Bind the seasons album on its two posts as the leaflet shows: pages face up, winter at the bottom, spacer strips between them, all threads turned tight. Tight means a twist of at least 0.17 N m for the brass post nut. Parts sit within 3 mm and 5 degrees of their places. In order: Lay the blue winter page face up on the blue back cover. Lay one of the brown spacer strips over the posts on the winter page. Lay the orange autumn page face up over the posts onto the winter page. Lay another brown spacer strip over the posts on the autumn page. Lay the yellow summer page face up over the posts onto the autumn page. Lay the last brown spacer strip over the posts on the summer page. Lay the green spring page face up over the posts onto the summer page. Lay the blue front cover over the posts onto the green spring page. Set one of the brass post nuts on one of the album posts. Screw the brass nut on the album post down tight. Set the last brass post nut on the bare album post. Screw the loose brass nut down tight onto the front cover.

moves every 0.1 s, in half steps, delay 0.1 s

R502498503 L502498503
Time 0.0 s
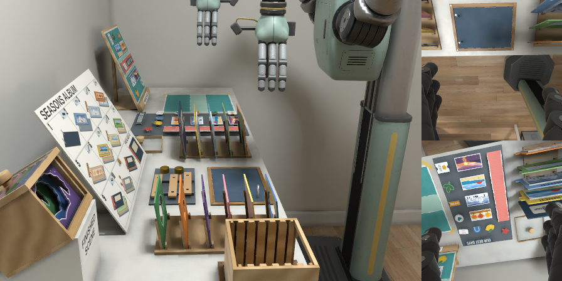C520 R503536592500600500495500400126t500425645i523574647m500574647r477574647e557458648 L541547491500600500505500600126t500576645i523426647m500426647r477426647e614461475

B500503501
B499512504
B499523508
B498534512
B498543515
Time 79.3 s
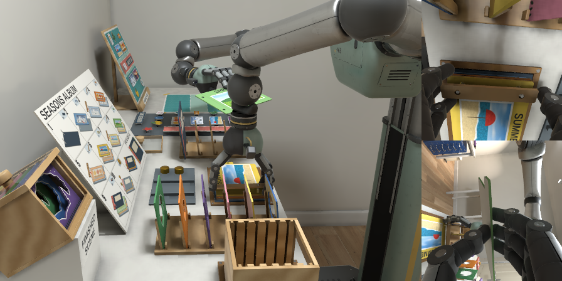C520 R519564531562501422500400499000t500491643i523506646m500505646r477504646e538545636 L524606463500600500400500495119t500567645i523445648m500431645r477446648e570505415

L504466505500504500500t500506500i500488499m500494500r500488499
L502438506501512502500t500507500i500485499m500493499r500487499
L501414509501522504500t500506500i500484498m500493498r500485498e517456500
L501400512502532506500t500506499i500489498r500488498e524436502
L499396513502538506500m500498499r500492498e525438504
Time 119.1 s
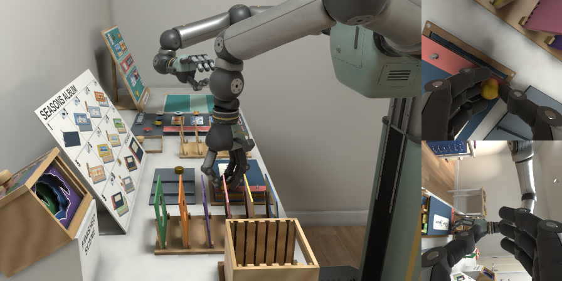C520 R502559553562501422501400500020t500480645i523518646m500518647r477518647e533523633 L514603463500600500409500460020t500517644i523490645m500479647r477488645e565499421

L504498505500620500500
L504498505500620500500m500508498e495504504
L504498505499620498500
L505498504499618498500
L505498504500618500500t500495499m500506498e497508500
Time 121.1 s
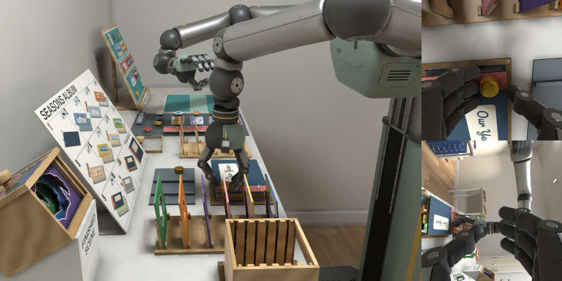C520 R502559553562501422501400500020t500480645i523518646m500518647r477518647e533523633 L514603464500600500400500498034t500526645i523476647m500475647r477476646e565505419

L502498499501382502500e496496505
L504498499501382502500e498492504
L504498499500380500500
L504496499500380500500e495508504
L504498499498382501500e496492505
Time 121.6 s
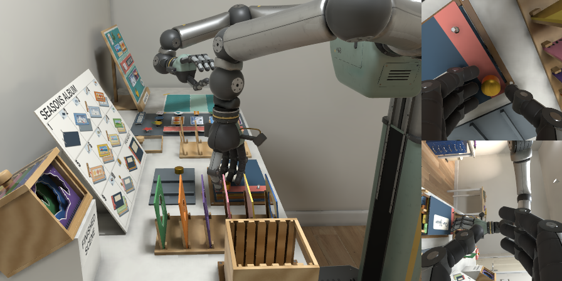C520 R502559553562501422501400500020t500480645i523518646m500518647r477518647e533523633 L514603463500600500458500409033t500526645i523476647m500475647r477476646e566505419

L503498500500382503500
L504498502501380502500e497508502
L506498501500382500500e495494506
L503498500500382500500t500497500i500502500m500502500r500501501
L504498502501382502500t500494500i500505500m500505500r500504501e497508502
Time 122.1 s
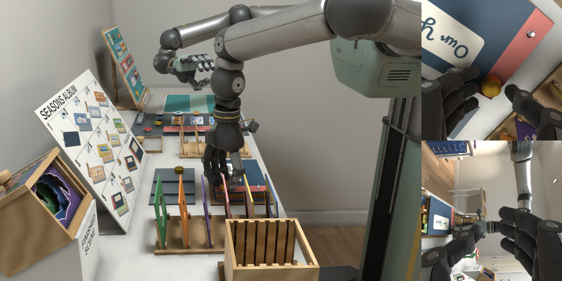C520 R502559553562501422501400500020t500480645i523518646m500518647r477518647e533523633 L515603463500600500564500423033t500526645i523476647m500475647r477476646e566505419

L504500502500382503500i500505500m500505500e498500501
L502498503498380501500t500494500i500505500m500505500r500506500e493494507
L502498503500388500500t500495500i500505500m500505500r500506500
L501498502500432500500t500497499i500501499m500501499r500502499
L503498500500476500500t500494498i500502499m500503499r500502499
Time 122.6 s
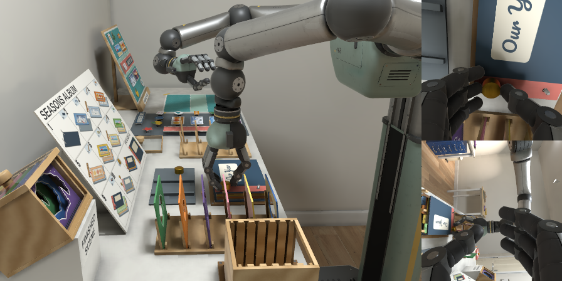C520 R502559553562501422501400500020t500480645i523518646m500518647r477518647e533523633 L515603464500600500599500516022t500520646i523483647m500480647r477483647e566505419

L503498500501496502500t500491496i500502498m500505498r500502498
Li500503499
Lt500491497i500504499m500507498r500503499
L501498502500506500500m500508498
L500498500500546500500e495492506
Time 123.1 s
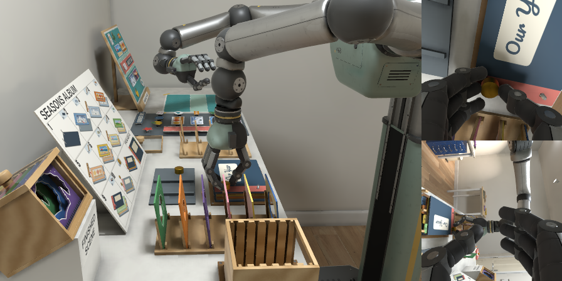C520 R502559553562501422501400500020t500480645i523518646m500518647r477518647e533523633 L515603464500600500598500520020t500517644i523486645m500479647r477486645e566506418

L502498499499592498500r500501500
L502498499499614498500m500509497r500501500e494482509
L502498499500616500500m500510497
L500498500500618500500e497482507
L499498498500620500500
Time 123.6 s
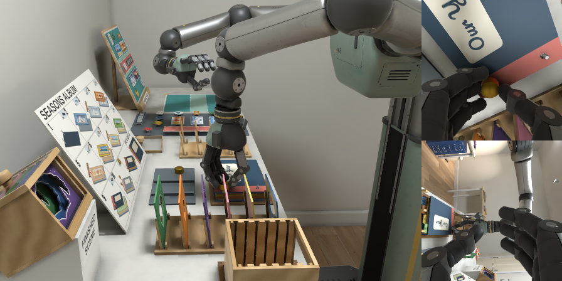C520 R502559553562501422501400500020t500480645i523518646m500518647r477518647e533523633 L515603463500600500577500437020t500517644i523487645m500479647r477487645e566503419

L498498501500620500500
L498498501499618498500e491482514
L498498501499618498500
L498498501500620500500e495500506
L500498503502618499500
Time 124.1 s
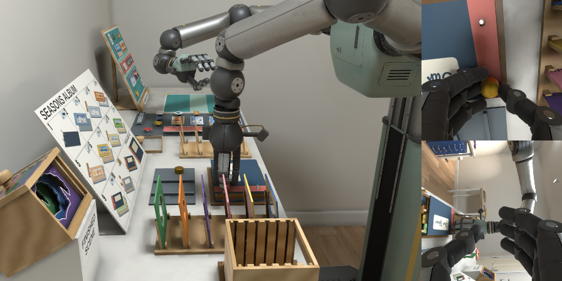C520 R502559553562501422501400500020t500480645i523518646m500518647r477518647e533523633 L515603463500600500476500403020t500517645i523487645m500480647r477487645e565498421

L500498503500618500500e495506504
L501498504500618500500
L501498504499620498500
L502498503499618498500e492506506
L504498505500620500500
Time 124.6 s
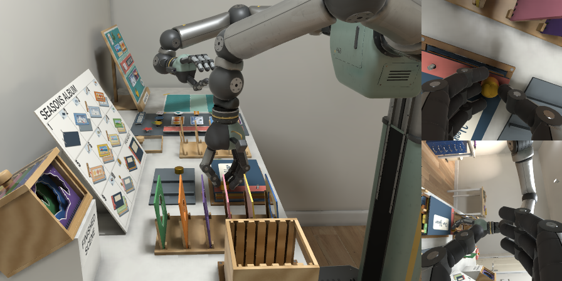C520 R502559553562501422501400500020t500480645i523518646m500518647r477518647e533523633 L514603463500600500402500480020t500517645i523487645m500479647r477487645e565498422

L504498505502618499500
L505498504499620498500e494504505
L505498504500618500500
L504500502500618500500t500494498m500508497
L504498502499618498500t500498499m500503499e495496506
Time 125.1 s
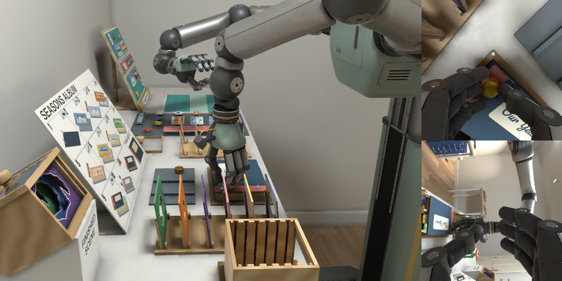C520 R502559553562501422501400500020t500480645i523518646m500518647r477518647e533523633 L514603464499600500439499579020t500517644i523487645m500479647r477487645e565498421

L506498501499618498500t500501500m500499500e496512501
L506500501499620498500i500499500r500499500
L504498499500606500500t500501500i500498500r500498500
L503498500500530500500t500501500m500499500
L502498499500438500500t500503500i500496500m500497500r500496500
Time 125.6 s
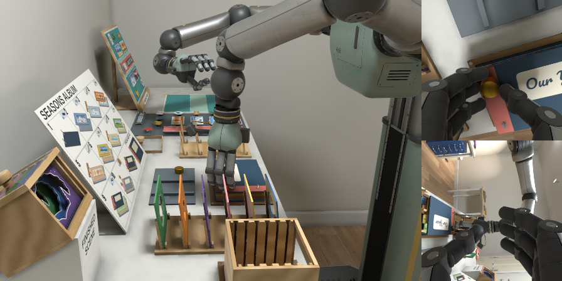C520 R502559553562501422501400500020t500480645i523518646m500518647r477518647e533523633 L515603464499600500534500594023t500518645i523486645m500478647r477486645e565498422

L500498500500390500500t500507500i500493501m500494500r500493501
L500498500501380502500i500492501m500496499r500492501
L500500500501380502500t500505500i500493501m500499499r500493501e498516497
L502500499500380500500m500502500e495504504
L500498500498382501500i500497501m500502500
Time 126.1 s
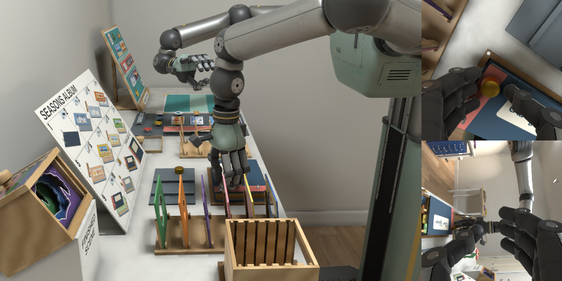C520 R502559553562501422501400500020t500480645i523518646m500518647r477518647e533523633 L514603464500600500438500579034t500525645i523478646m500474646r477478646e565502420

L500498500498380501500t500501500
L502498499501380502500r500499501e499514498
L503498498501382502500
L503498498500382500500
L502498499500380500500e497508500
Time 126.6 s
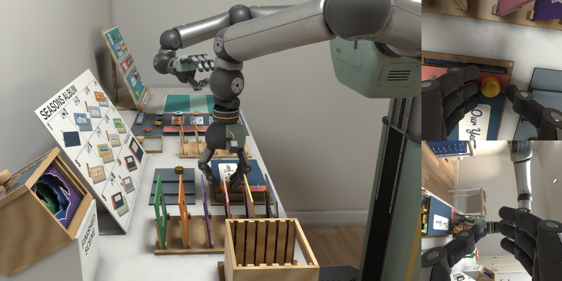C520 R502559553562501422501400500020t500480645i523518646m500518647r477518647e533523633 L514603464500600500402500479033t500526645i523476646m500475647r477476647e566505419

L502498499498380501500e497496502
L503498500498382501500e495490506
L504498499500380500500
L504498499501382502500e498506501
L504500499498382501500e496492505
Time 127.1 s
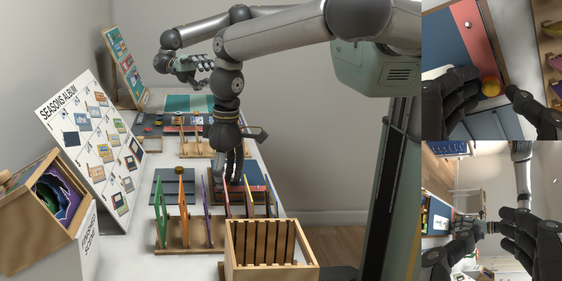C520 R502559553562501422501400500020t500480645i523518646m500518647r477518647e533523633 L515603463500600500477500403033t500526645i523476646m500475647r477476647e566505418

L503498500498382501500
L504498502501382502500e499512498
L506498501501380502500t500499500i500501500m500501500r500502500e500498500
L504498502500382500500t500495500i500505500m500505500r500506500e495492506
L502498503500382500500
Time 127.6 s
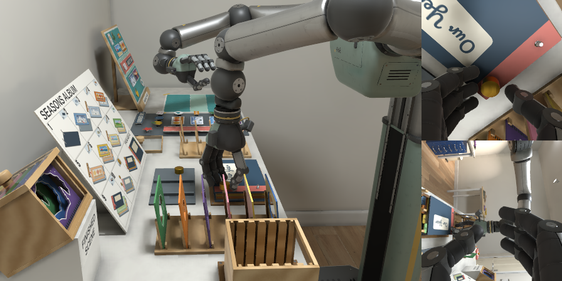C520 R502559553562501422501400500020t500480645i523518646m500518647r477518647e533523633 L515603463500600500578500437033t500526645i523476646m500475647r477477647e566505418

L502498503501382502500t500495500i500505500m500505500r500506500
L503498500500388503500t500495500i500505500m500505500r500505500e499514498
L504500502500428500500t500495500i500504500m500505500
L504498502500472500500t500499499i500500499m500501499r500501499
L503498500t500496498i500501499m500503498r500502498
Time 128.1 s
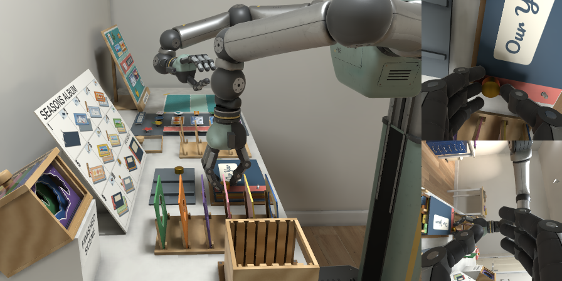C520 R502559553562501422501400500020t500480645i523518646m500518647r477518647e533523633 L515603464500600500598500520022t500519645i523483646m500480647r477484647e566508418

Lt500493497i500502499m500505498r500503498
L503500500500506500500m500506498
L502498499500546500500t500493498i500503500m500506499r500503500
L502498499500592500500m500507498e494486509
L502498499500614500500
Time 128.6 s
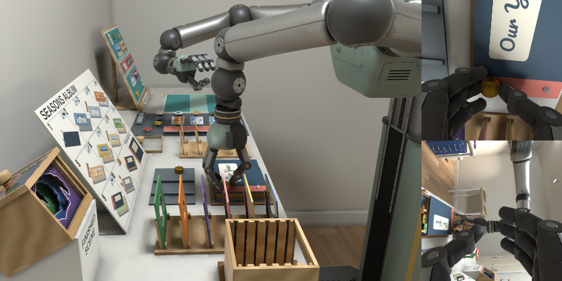C520 R502559553562501422501400500020t500480645i523518646m500518647r477518647e533523633 L515603464500600500600500497020t500517644i523485646m500479647r477487645e566507418

L502498499500618500500i500502500m500509498r500502500
L499498498499618498500t500494498e491486511
L499498498499620498500
L500498500500618500500t500493498e496484508
L500500500500620500500
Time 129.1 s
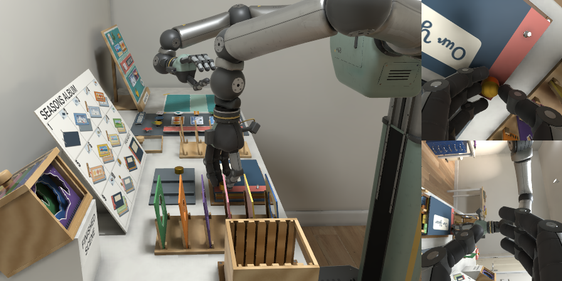C520 R502559553562501422501400500020t500480645i523518646m500518647r477518647e533523633 L515603463500600500542500409019t500517644i523487646m500480647r477489645e566503419

L498500501500620500500r500501500e492482513
L498498501499618498500
L500498503499618498500
L500500503502620499500i500501499m500510497e495500506
L501500504502620499500
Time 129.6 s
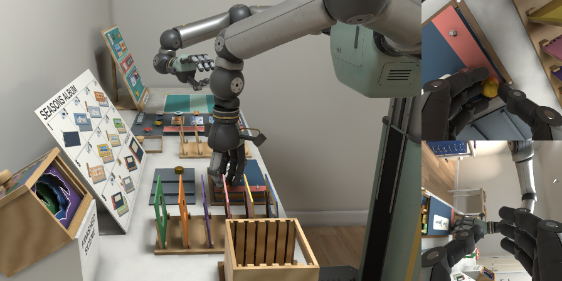C520 R502559553562501422501400500020t500480645i523518646m500518647r477518647e533523633 L514603463500600499436500423019t500517644i523488646m500480647r477490645e565498421

L502500503500618500500e495504504
L502498503500620500500e496508501
L502500503499618498500
L504500505499618498500e494504505
L505498504500620500500
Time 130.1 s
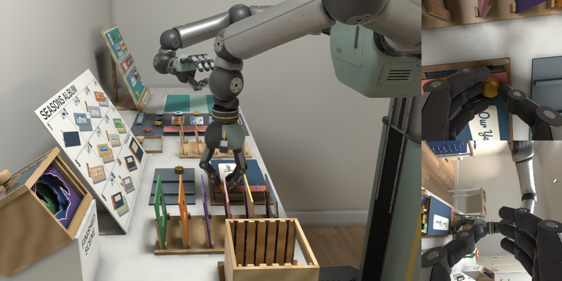C520 R502559553562501422501400500020t500480645i523518646m500518647r477518647e533523633 L514603464500600500403500523019t500516644i523489645m500480647r477490645e565498421

L504500502502622499500
L504500502499618498500t500495499m500508498e495502504
L504500502499618498500t500498499m500503499
L506500501500618500500t500501500m500499500
L506500501500620500500i500499500r500499500e499508498
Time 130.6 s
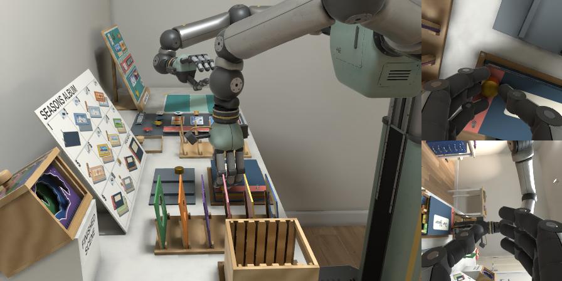C520 R502559553562501422501400500020t500480645i523518646m500518647r477518647e533523633 L514603464500600500479500598020t500517644i523489645m500479647r477490645e564498422

L504498499500608500500t500501500i500498500r500498500
L502498499500528500500t500501500m500500499
L500498500500436500500t500503500i500497500m500498500r500496500
L500500500500392500500t500508500i500492501m500495500r500491501
L500498500500382500500t500509500i500491501m500495500r500489501
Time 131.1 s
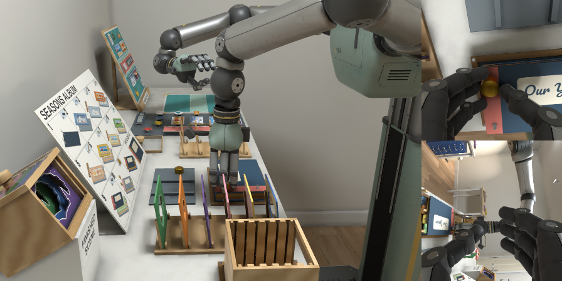C520 R502559553562501422501400500020t500480645i523518646m500518647r477518647e533523633 L515603464500600500501500600025t500519644i523486645m500477647r477487645e565500421

L500498500501382502500t500506501i500492502m500497500r500490501e497506502
L500498500500382503500i500495501m500500499
L502498499498380501500i500497501m500502500
L502498499500382500500m500502500e498516497
L502500499500382500500r500499500
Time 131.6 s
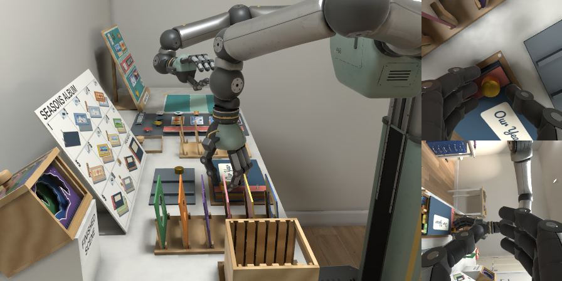C520 R502559553562501422501400500020t500480645i523518646m500518647r477518647e533523633 L514603464500600500410500544035t500527645i523477646m500474647r477476646e565504419

L502500499501380502500i500499500
L502500499500382503500e497506502
L504498499498380501500e495496506
L504496499500382500500e496492505
L503498500501382502500
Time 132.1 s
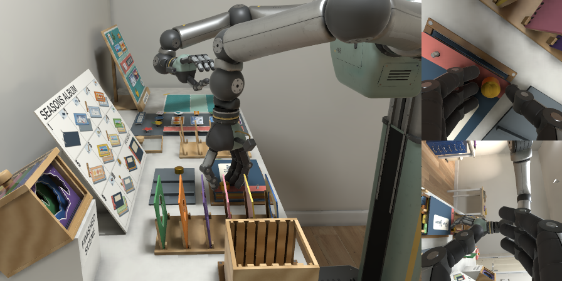C520 R502559553562501422501400500020t500480645i523518646m500518647r477518647e533523633 L514603463500600500421500438034t500527645i523476647m500475647r477476646e565506419

L502498499501380502500e497506502
L504500499500380500500e496492505
L504498499500380500500
L506498501500380500500e499510498
L506498501500380500500e497500502
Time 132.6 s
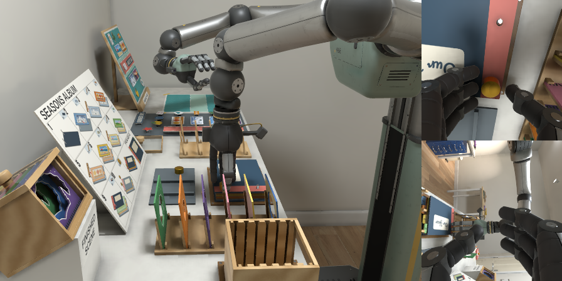C520 R502559553562501422501400500020t500480645i523518646m500518647r477518647e533523633 L515603463500600500521500402034t500527645i523476647m500475647r477476646e566505418

L503498500498380501500t500498500i500501500m500502500r500501500e495492506
L502498503498382501500t500495500i500505500m500505500r500504500
L502498503500382503500t500494500m500506500r500505500e497502502
L504498502501382502500t500494500i500505500m500506500e496494505
L504498502501386502500t500494500i500505500m500501500r500505500
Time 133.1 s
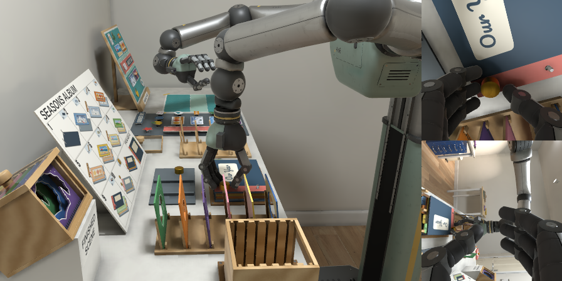C520 R502559553562501422501400500020t500480645i523518646m500518647r477518647e533523633 L515603464500600500597500476026t500522645i523480647m500479647r477479646e566506418

L503500500500424500500i500504500r500505500
Lt500497499i500501500m500503499r500501500
L501498502500496500500t500495498i500501499m500506498r500501499
Lt500492497i500502499m500508498r500502499
L501498502500506500500t500492497r500502499
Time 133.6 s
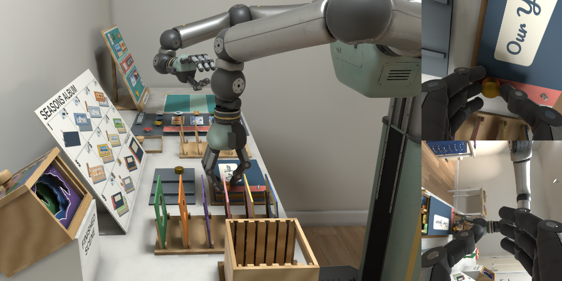C520 R502559553562501422501400500020t500480645i523518646m500518647r477518647e533523633 L515603464500600500598500521021t500519645i523484646m500480647r477483646e566506418

L503498500500546500500t500491497i500503499m500509498r500503499e496492505
L502498499500590500500
L500498497500612500500e496482508
L500500497500618500500i500502500m500510497
L500498500500620500500
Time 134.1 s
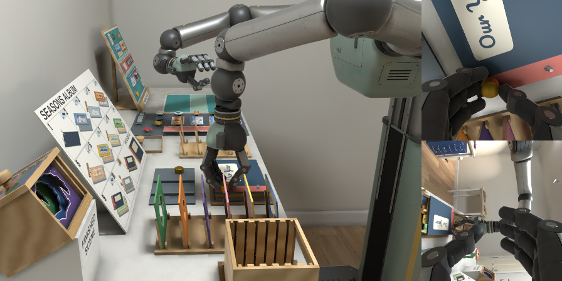C520 R502559553562501422501400500020t500480645i523518646m500518647r477518647e533523633 L515603463500600500589500455020t500517644i523486645m500480647r477486645e566504419

L500498500500620500500e494482512
L500498500499618498500
L498498501499618498500
L498498501500618500500
L500498503500620500500e495498506
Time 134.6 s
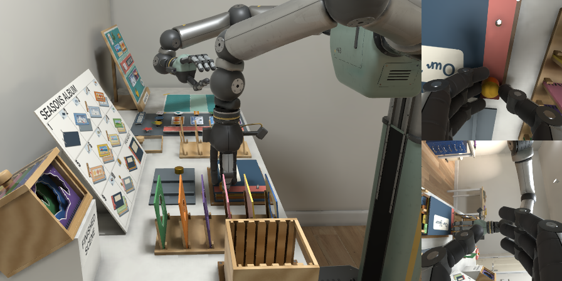C520 R502559553562501422501400500020t500480645i523518646m500518647r477518647e533523633 L515603463500600500499500400020t500517645i523488645m500480647r477486645e565499421

L500500503500620500500
L500500503500620497500e492506506
L501498504499620498500
L501498504500620500500
L501498504500618500500e495504504
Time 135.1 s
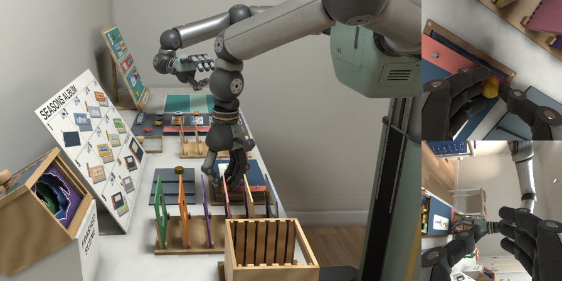C520 R502559553562501422501400500020t500480645i523518646m500518647r477518647e533523633 L514603463500600500409500459020t500517645i523488645m500480647r477486645e565499421

L502498503500618500500
L502498503499620498500e495502504
L504498505499618498500e496508501
L505500504500620497500
L505500504502620499500t500494498m500509497r500501500
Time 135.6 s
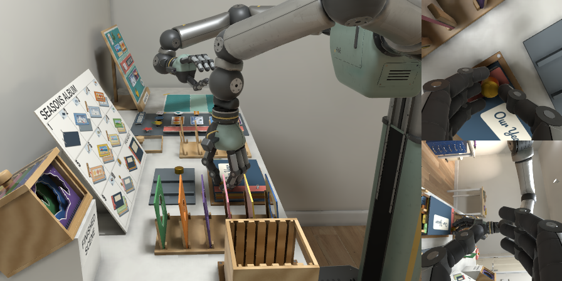C520 R502559553562501422501400500020t500480645i523518646m500518647r477518647e533523633 L514603464500600500422500563020t500517644i523488645m500480647r477486645e564499421

L504498502500620500500t500498499m500503499
L506498501500618500500t500501500m500501500r500499500e499508498
L506498501500618500500i500499500m500499500
L504500499500606500500t500501500i500498500r500498500
L502498499500530500500t500501500m500499500r500498500
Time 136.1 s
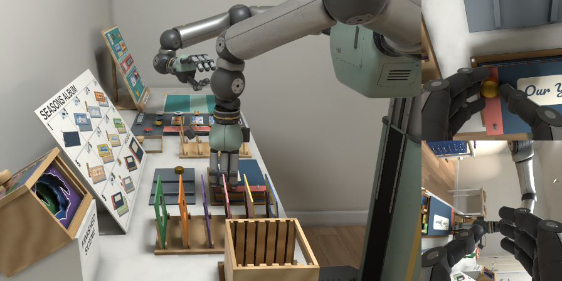C520 R502559553562501422501400500020t500480645i523518646m500518647r477518647e533523633 L515603464499600500523500597023t500518645i523488645m500478648r477486645e565499421

L500498500500438500500t500503500i500496500m500498500r500496500
L500498500500392500500t500508500i500491501m500495500r500493501
L500500500500382500500i500491501m500497499r500493501
L500498500498380501500t500505500i500493501m500499499r500494501e496516498
L502498499498382501500i500496501m500501499e495504504
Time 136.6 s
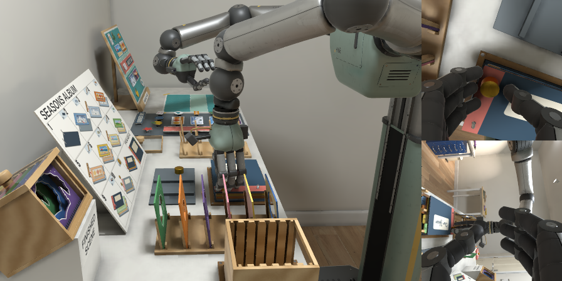C520 R502559553562501422501400500020t500480645i523518646m500518647r477518647e533523633 L514603464500600500457500590033t500525645i523479646m500474647r477479646e565502420

L502498499501382502500
L500498500501380502500e497514500
L502500499500382500500i500499500
L502498499498384501500r500499501
L503498498498382501500e497514500
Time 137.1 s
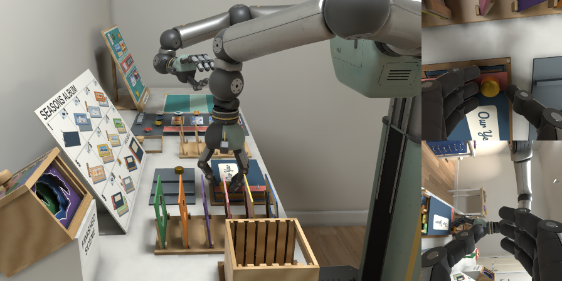C520 R502559553562501422501400500020t500480645i523518646m500518647r477518647e533523633 L514603464500600500400500501033t500526645i523476647m500475647r477476646e565505419

L502498499500380500500e497502502
L503498500501382502500e498500501
L504498499500382503500e498494504
L504498499500380500500
L504498499500380500500e495508504
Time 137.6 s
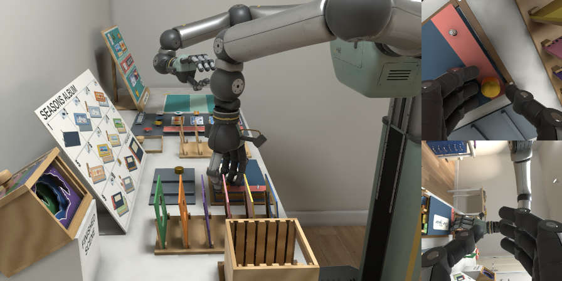C520 R502559553562501422501400500020t500480645i523518646m500518647r477518647e533523633 L514603463500600500455500411033t500526645i523476647m500475647r477475647e566505419

L504500499500380500500e495494506
L503498500500382503500
L504498502500382503500e497508502
L506500501500384500500t500499500i500502500m500501500r500502500e495496506
L504498502500382500500t500496500i500505500m500505500r500506500
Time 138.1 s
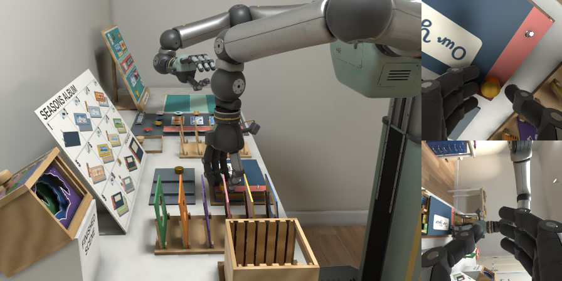C520 R502559553562501422501400500020t500480645i523518646m500518647r477518647e533523633 L515604463500600500562500421033t500526645i523476647m500475647r477475647e566506418

L502496503501380502500t500495500i500505500e497504502
L504500502501380502500i500505500m500505500r500506500
L501498502501386502500t500496500i500505500m500505500r500505500
L503498500500426500500t500496500m500501500
L503498500t500499500i500501500r500501500
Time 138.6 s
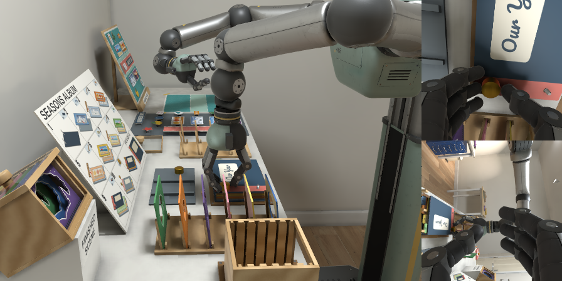C520 R502559553562501422501400500020t500480645i523518646m500518647r477518647e533523633 L515603464500600500599500515023t500521645i523483647m500480647r477483647e566508418

Lt500496499i500501499m500503499r500502499
L503498500500500500500t500494497i500502498m500505498r500503498
L503498500500504500500
L503498500500544500500t500493498i500503499m500507498r500504499e496488505
L502498499500592500500
L502498499500614500500
